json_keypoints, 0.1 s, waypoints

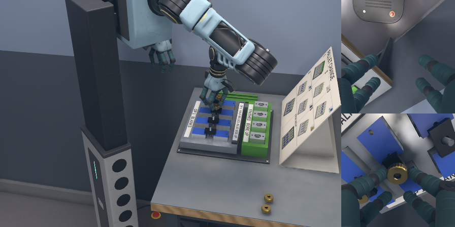R 300 -96 48, -3 13 -99, -98 -19 0, 23, tips 18 -20 131, 19 19 131, -19 15 130, -19 -17 130. L 242 182 104, 0 0 -100, -7 100 0, 52, tips 19 34 131, 19 -34 131, -19 -34 131, -19 34 131. Base. Camera -548 -1219 922, 42 72 -55, 85 -52 -3
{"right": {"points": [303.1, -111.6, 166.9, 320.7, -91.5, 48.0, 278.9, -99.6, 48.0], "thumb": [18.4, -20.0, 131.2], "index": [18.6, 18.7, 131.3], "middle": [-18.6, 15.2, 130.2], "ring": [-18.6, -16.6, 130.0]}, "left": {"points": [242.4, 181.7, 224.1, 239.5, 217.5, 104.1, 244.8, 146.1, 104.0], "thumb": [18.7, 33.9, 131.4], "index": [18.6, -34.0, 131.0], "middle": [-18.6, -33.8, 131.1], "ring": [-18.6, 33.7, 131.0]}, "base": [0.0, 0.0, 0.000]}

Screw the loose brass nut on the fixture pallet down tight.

{"right": {"points": [304.2, -112.1, 166.5, 323.4, -103.2, 47.6, 298.5, -91.3, 47.6], "thumb": [18.5, -13.6, 129.4], "index": [18.6, 8.8, 128.8], "middle": [-18.6, 10.0, 128.9], "ring": [-18.6, -12.4, 128.8]}, "left": {"points": [242.8, 182.1, 223.8, 240.4, 218.0, 103.9, 245.1, 146.6, 103.8], "index": [18.6, -33.8, 131.0], "middle": [-18.6, -34.1, 131.2], "ring": [-18.6, 34.0, 131.0]}, "base": [-0.3, 0.1, 0.000]}
